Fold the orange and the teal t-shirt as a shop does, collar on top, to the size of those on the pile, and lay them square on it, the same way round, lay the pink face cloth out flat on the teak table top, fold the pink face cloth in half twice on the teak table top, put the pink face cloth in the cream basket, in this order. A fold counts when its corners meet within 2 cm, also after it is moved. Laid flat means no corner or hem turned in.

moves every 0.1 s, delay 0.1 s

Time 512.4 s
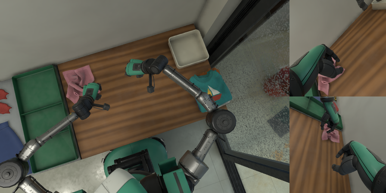C581 R488735314496600504401496514013t515527625i515567625m507544574r490540566l479540559e578695256 L442753297507600506498506400011t515472625i515435626m506456574r490460566l478461560e380691210

R471511491499500499500 L478502493498497502500
R468514491498500499500e480496510 L475503493498497502500e491498488
R466516491498500499500 L474504493498497502500
R465517492499501499500 L473505493498497502500
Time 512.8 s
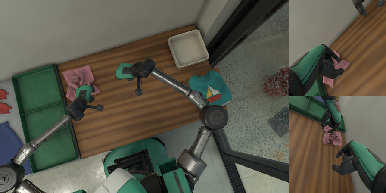C581 R476740310498600502401497514014t515527625i515567625m507544574r490540566l479540559e571695260 L433754294503600504502504400014t515474625i515433626m506456574r490460566l478461560e376691205

R465520492499501499500 L473506493497496502500
R464521492499500499500 L473507493497496502500
R465522492499500499500e471503510 L474508494498496502500
R466523492e472503508 L473511494499497501500e492503489
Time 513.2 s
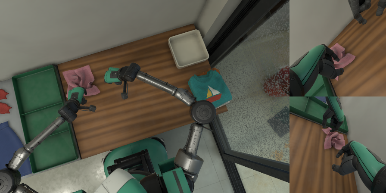C581 R461748307500600500401500515014t515527625i515567625m507544574r490540566l479540559e560695265 L422757291501600500508500400014t515474625i515433626m506456574r490460566l478461560e372692200

R467525493e473506507 L474513495500497501500
R468526495e473509506 L475515496500496500500
R471528496e474511505 L477517496500496500500
R473526497e474511504 L479519497500497500500
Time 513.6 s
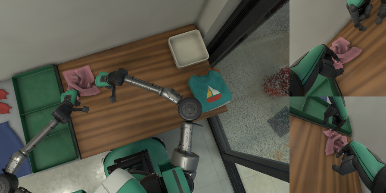C581 R448759305500600500401500515014t515527625i515567625m507544574r490540566l479540559e549698268 L411763289500600500512500401014t515474625i515433626m506456574r490460566l478461560e369693196

R475525497e475512503 L481519498500497500500
R478524498e477512502 L483518498
R481523498 L484517498500498500500
R484520499 L487514499500498500500
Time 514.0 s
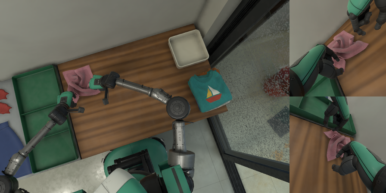C581 R438769304500600500401500515014t515527625i515567625m507544574r490540566l479540559e538702269 L404770289500600500516500401014t515474625i515433626m506456574r490460566l478461560e367697193

R486516499 L490511500
R492509500 L494507500501499501500
hold
hold
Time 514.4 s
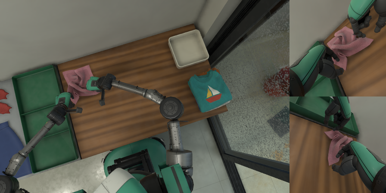C581 R434775304500600500401500515014t515527625i515567625m507544574r490540566l479540559e532707269 L400775289500600500518500402014t515474625i515433626m506456574r490460566l478461560e367699192

hold
hold
R498501500 L499501501
R496503501 L497503503500499500500
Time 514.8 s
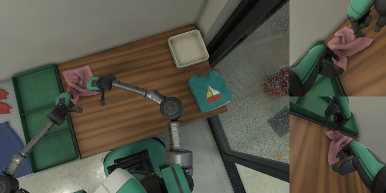C581 R434775304500600500401500515014t515527625i515567625m507544574r490540566l479540559e532707269 L400774289500600500518500402014t515474625i515433626m506456574r490460566l478461560e367699192

R493505502500500501500 L495506505
R492506502 L495507505501498500500
R492507502500501501500 L495508505
R493508502500501501500 L495508505501498500500
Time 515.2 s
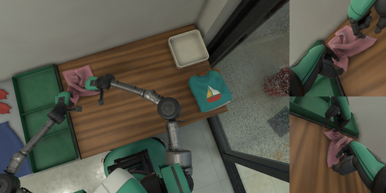C581 R431777305499600500401499515014t515527625i515567625m507544574r490540566l479540559e530708269 L398777290500600501520501402014t515474625i515433626m506456574r490460566l478461560e367700193

R494508502501501502500 L495509505501498500500
R495510502 L496510504501498500500
R496510501 L497511502
R497510501500500501500 L499510501501499500500
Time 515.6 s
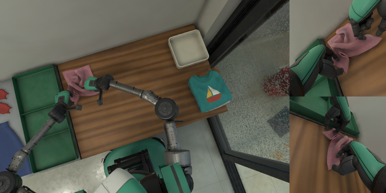C581 R428781306497600501401497516014t515527625i515567625m507544574r490540566l479540559e527711269 L396781292500600502522502403014t515474625i515433626m506456574r490460566l478461560e368702195

R498510501 L499511501
R499511500 L500510501
R499509500 L500509500e502501504
R499508500 L500509499
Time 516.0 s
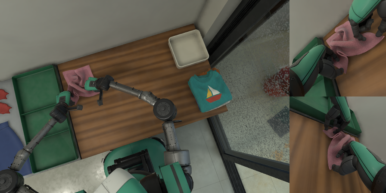C581 R428785306496600500401496516014t515527625i515567625m507544574r490540566l479540559e526715268 L396785293500600503523503403014t515474625i515433626m506456574r490460566l478461560e368705196

R500507500 L500507500
R500507500e497500499 L500509499
Li500499500
hold
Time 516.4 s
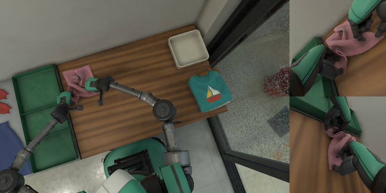C581 R427786306496600501401496517014t515526624i515567625m507544574r490540566l479540559e525715268 L396786293500600503523503403013t514473624i515433626m506456574r490460566l478461560e369705197

hold
R500507500 Lt501501500
Li501499499
R499506501t501506500i500496500 L499507500t501496500i501505500
R498504501 L499505502i500504500
R497503501t500507500i500496500 L498503503
R496503501t500506499i500496500 L498504504t501495500i500506500
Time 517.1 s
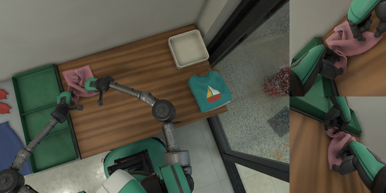C581 R427786306496600501401496517011t515528625i515564625m507544574r490540566l479540559e524715268 L396786293500600503523503403011t514472624i515435626m506456574r490460566l478461560e369705197

R496503501t500506499i500496500 L498504504
R497503500t500505500i500496501 L498504503t500496500i500504500
R497503500i500496500 L498504503t500495500i500505500
R497503500t500504500i500495500 Lt500495500i500505500
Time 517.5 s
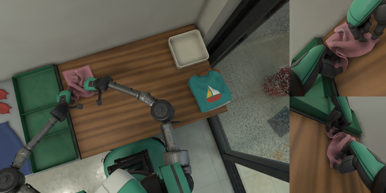C581 R426786306496600501401496517002t515535624i516559625m507544574r490540566l479540559e523715268 L396786295500600503523503403005t515469624i516441625m506457574r490460566l478461560e369705198

R497503500t501506500i501494500 L499504502t500495500i500505500
Lt501494500i501505500
R499504500i501494499 Lt501494500i501506499
Ri501496499 Lt501494500i501506499
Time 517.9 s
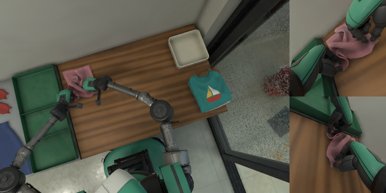C581 R425785306496600501401496517000t514536626i516554626m507544574r490540566l479540559e522715267 L396786296500600503523503403000t515464625i516446626m506457574r490460566l478461560e369705198

Rt501511497i501490497m500500499r500500499 Lt500493500
Rt501517495i502485495m500500497r500500497l500500497 Lt500492499i500503499
Rt502520493i503482493
Rm500500497r500500497 Lt501492497i501507498
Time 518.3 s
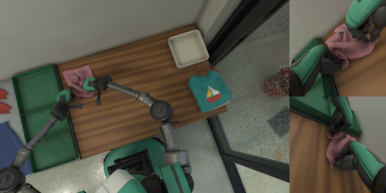C581 R425785306496600501401496517000t514536626i516553626m507544573r490540565l479540559e522716267 L396786295500600503523503403000t514461626i517450625m506457574r490460566l478461560e370705198

Rm500500497r500500497l500500498 Lt502486495i502513495m500500497r500500497l501499498
Rm500500497r500500497l501501498 Lt502482493i503517493
Rm500500497r500500497l501501498 Lt503482493m500500497r500500497l501500497
Rm500500497r500500497l500501498 Lm500500497r500500497l501500497
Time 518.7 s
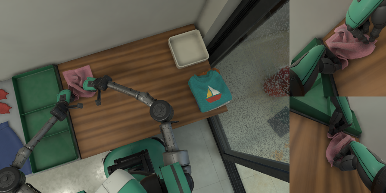C581 R425786307496600501401496517000t516538625i520553626m507544569r490540561l479540555e522716267 L396786296500600503523503403000t514460625i517451625m506456572r490460564l479460558e370705198

Rm500500497l500500498 Lm500500497r500500497
Rm500500497r500501497l500500498 Lm500500497r500500497l500500498
Rl500501498 Lm500500497r500500497l500500498
R500502500m500501498 L498502499m500500497l500500498
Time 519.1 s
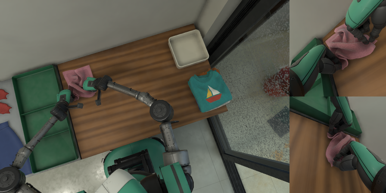C581 R425786307496600501401496517000t516538625i520553626m507544565r491540558l479541553e522716267 L396786296500600503523503403000t513460625i518452625m506456568r490460561l479460555e370705198

R500499500r499501499 L498500500m500500497r500499498l500499498
R500496500 L498497500m500500497r500499498l500499498
R500493500r499502499 L499493500m500499498
R501491500 L500490499m500499498r499499499l500499499
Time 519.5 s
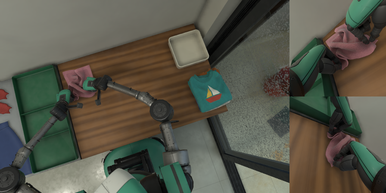C581 R425785307496600501401496516000t515538625i520553626m507545563r490542556l478542551e522715267 L395786296500600503523503403000t513460625i518452625m506456564r490460558l479460552e369704198

R501490500 L501489500l500499499
R501490500 L501489500r500499499l500499499
R500490500 L501490501r500498499
R501491500 L501492500t503497500i499497501m500500501r500498500
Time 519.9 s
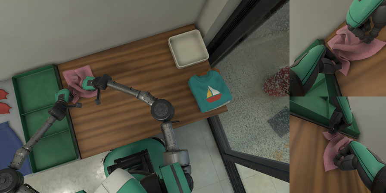C581 R425781307496600501401496516000t513542624i520549625m507545563r490543556l478542551e523713268 L396782295500600503523503403000t513460625i518452625m506455563r490459557l478458551e369703197

R501493500 L501494500m500501505r500500504l501501503
R501496500t503511496i499489495 L501496500m500501507r500502506l501502506
L500497500t502494498i500503499m500501507r500502506
Rt504513496i500488495 Li500503499r500501504l500501504
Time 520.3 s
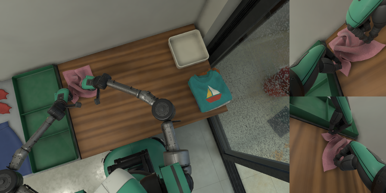C581 R425778307496600501401496516000t513542624i519550625m507545563r490543556l478542551e524712268 L396779296500600503523503403000t514460626i517448626m506456567r490458560l479460554e369702197

Rt503503499i500497499m500501499r500501499l500500499 Li501504499m500500503
R500500500m500500501r500500501l500499501 Lt502494498i501505499m500500501
Rt502503499m500499503r500499503l501499502 Lm500500499r500500499l500500499
Rm500499504l501499503 Li501504499
Rt502503499m500499503r500499503 L500501500m500500498r500500498
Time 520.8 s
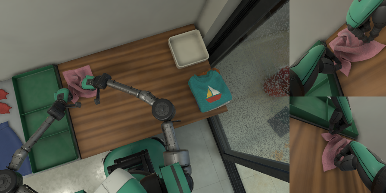C581 R425778307496600501401496516000t513541624i517551626m507545564r490543557l478541552e524712268 L396779296500600503523503403000t514460625i517449626m506457571r490459563l478461558e369702197

Ri501497499m500500502 Ll501499499
Rt502503498l500500501 Lt501495498
Rm500500501 Li500503499
hold
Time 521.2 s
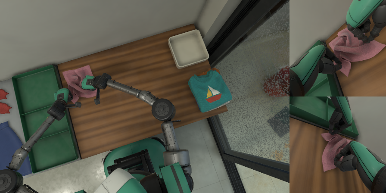C581 R425778307496600501401496516000t513541624i518551626m507544567r490542560l478541554e524712268 L396779296500600503523503403000t514459625i518449626m506457570r490459562l479460556e369702197

hold
Lt501496498i500502499
Li500501499m500500501r500500501l500501500
Lt501497499i500499500l500501501
Lm500500502r500500502l500501502
hold
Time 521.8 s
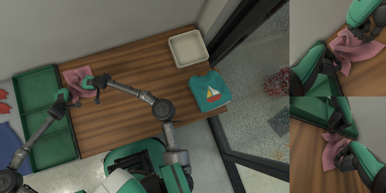C581 R425778307496600501401496516000t513540623i518551625m507544568r490542560l478541555e524712268 L396779296500600503523503403000t513462625i518451625m506457571r490460563l479461557e369702197

hold
Lm500500501r500500501
hold
hold
Ri500498499 Lt501496499
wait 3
Lm500500501
hold
Li500497501
hold
Li500498500
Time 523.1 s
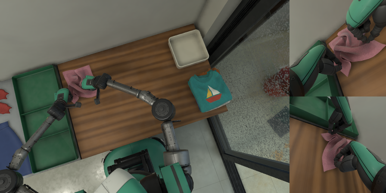C581 R425778307496600501401496516000t513541623i518551625m507544568r490542560l478541555e524712268 L396779296500600503523503403000t513462625i518451625m506457573r490460564l479461558e369702197

Lt501494498i500502499m500500498r500500499
Rt501500500i501500500m500500501r500500501 Lt501497499i501500500
Rt501489501i499512502m500500503r500500502l501499502 L499499500t501508500i499488502m500499500r500500501
R500499499500499500500t501475501i499527502m500500505l501499504 L499499500500499501500t501521500i498474502m500500502l500500501
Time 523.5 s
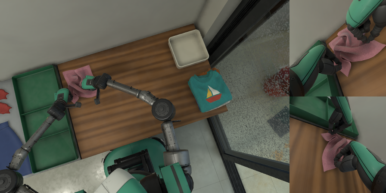C581 R425778307496600501401496516000t513541623i518551625m506544568r490542560l478541555e524712268 L396779296500600503523503403000t513461624i518451625m506457572r490460564l479461558e369702197

R500499499500498500500t501472500i497530500m500500505r500500502 Lt501524500i498471501m500500503r500500502l500500502
R499499498500497500500i498520499r500500502l500499503 L500500499500499500500i498479498
Rt500491500r500500502l500500502 L499500499i499491498
R499499498500497500500i499501499r500500502l500500501 L498500499500498500500t500502500
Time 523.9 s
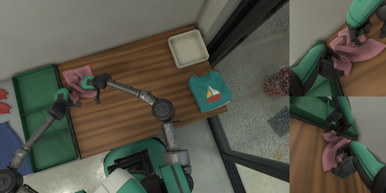C581 R425778306496600501401496514034t514514624i516581626m506544574r490542563l479539558e524712268 L395779296499600503524503403029t514483624i516423627m506457574r490460566l479461560e369702197

R499499498500497500500 L498499500500498500500
R499499498500497500500t501501500r500499501 L499499500500498500500i500501500
R499500498500497499500r500499501 L499499500500498500500
R498500498500497499500t501501500i500499500 L499500499t501499500
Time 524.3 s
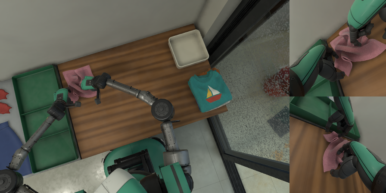C581 R425778306496600500401496510037t514511624i515582626m506544574r490541565l478539560e523713268 L395779296499600503526503404032t514486624i516421626m506457575r490460566l479461560e369702197

R498500498500497500500 L499501499500498500500
R498501497500497500500 L498502499
R498503497500497500500 L498504499500498500500
R497506497 L498506499500498500500
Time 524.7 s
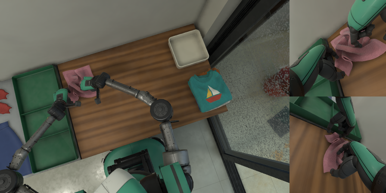C581 R424778305497600500400497506036t515512624i515581626m506544574r490541566l478539560e522714268 L394779295499600503529503404031t515485624i516422626m506457575r490460566l479461560e369702197

R498507498500498500500 L499507499500498500500
R499507499 L500507500e502501504
R500507499 L500506500500499500500e502500504
R500507499 L500506500e501501502
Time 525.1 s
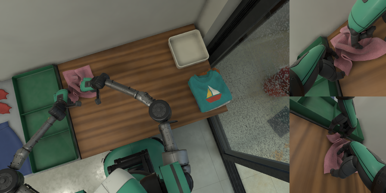C581 R423781304497600500400497503036t515512624i515581626m506544574r490541566l478539560e521716267 L394782295499600503531503405031t515485624i516422626m506457575r490460566l479461560e369703197

R500507499 L500506499e501502502
R500506500 L500506499
R500506500 L500505500i499501500
R500505500 L500505500
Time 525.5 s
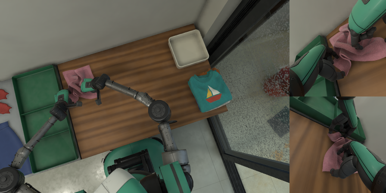C581 R423784304497600500400497503036t515512624i515581626m506544574r490541566l478539560e520718267 L394784295499600503531503405031t515485624i516421626m506457575r490460566l479461560e369704198

R500504500 L500505499
R500504500 L500505499
L499505499
Ri500501500
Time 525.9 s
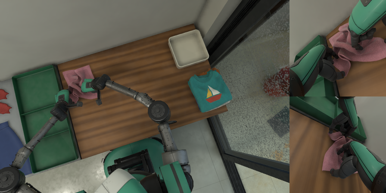C581 R423785304497600500400497503035t515512624i515581625m506544574r490541566l478539560e520719266 L394785295499600504531504405031t515485624i515422626m506457575r490460566l479461560e369704198

Ri500501500
Li501501499
hold
R500499500
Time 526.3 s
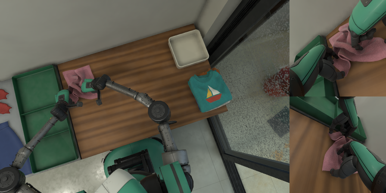C581 R423785304497600501400497503036t515512624i515581625m506544574r490541566l478539560e520719266 L394785296499600504531504405030t515485624i515422625m506457575r490460566l479461560e369704198

R500496499
R500494497 Li500502501
R500493496e502492502
R499495495e502492502
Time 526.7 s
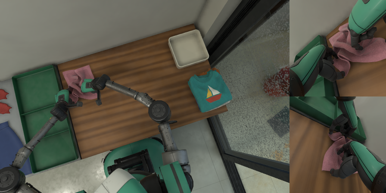C581 R423784303497600500400497503036t515512624i515581625m506544574r490541566l478539560e520718267 L394785296499600504531504405030t515485624i515422625m506457575r490460566l479461560e369705198

R498497493e502494501
R498500491e502497501
R498501492e502497500
R499504494
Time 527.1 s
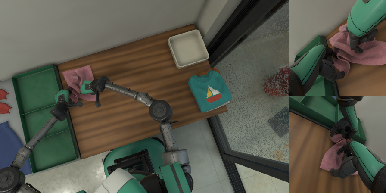C581 R423783301497600500400497503036t515512624i515582625m506544574r490541566l478539560e521715267 L394785296499600504531504405030t515485624i515423625m506457575r490460566l479461560e369704198

R499505497
R500507499 Li500501500
R500507500
Ri500499500
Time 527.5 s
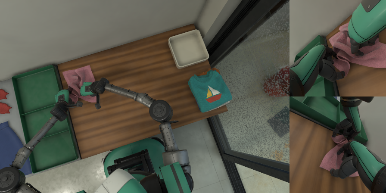C581 R422785299497600500400497503036t515512624i515582625m506544574r490541566l478539560e521716267 L394785296499600504531504405030t515485624i515423625m506457575r490460566l479461560e369704198

hold
R500502500
hold
Rt500501500
R500501500499500498500
R499499500499501495500
R498497500499502492500i501498500
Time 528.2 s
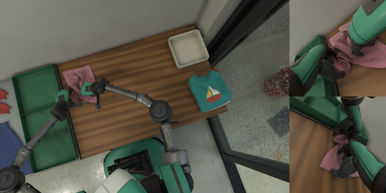C581 R422785299497600500400497503036t515512624i515582625m506544574r490541566l478539560e521716267 L394785296499600504531504405030t515485624i515422625m506457575r490460566l479461560e369704198

R497495500500503490500 Li501500501
R497494499500503488500
R497495498499504486500i500499500
R497496498499507487500
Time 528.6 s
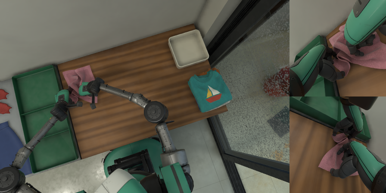C581 R422784299510600499401510507035t515513624i516581625m506544574r490541566l478539560e515713266 L394785296499600504531504405030t515485624i515423626m506457575r490460566l479461560e369704198

R497497498499512491500i500501500
R497498497500516495500i500501500
R498499496500517497500e495488499 Li499500500
R498500496500517499500e499485499
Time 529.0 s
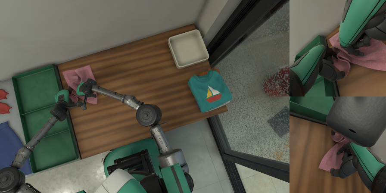C581 R421782297523597495405523521035t515513624i515581625m506544574r490541566l478539560e508709263 L393785296499600504531504405030t515485624i516423626m506457575r490460566l479461560e369704198

R499501496502516503500
R501503497503513507500
R502504497504509509500e519494507 Li500499500
R502505499505505510500e521501508
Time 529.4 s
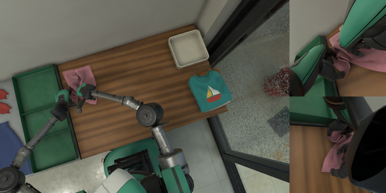C581 R421783295518598492411519542035t515513624i515581625m506544574r490541566l478539560e510704264 L394785296499600504531504405030t515485624i515423626m506457575r490460566l479461560e369704198

R501505498505502511500e521505508 Li500499499
R501506499505501510500e520506506
R501505500504500509500e517506504
R501504500503500507500e512506503
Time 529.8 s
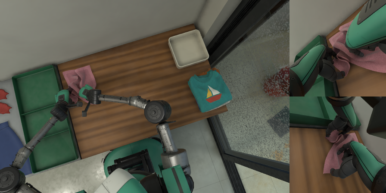C581 R421785295503600498412504547035t515513624i515581625m506544574r490541566l478539560e518705267 L394785296499600504531504405030t515485624i515422625m506457575r490460566l479461560e369705198

hold
R501501500t500499500 Li501500501
R500501500
Ri499500500
Rt500502500i500498500 Lt500498500i500502501
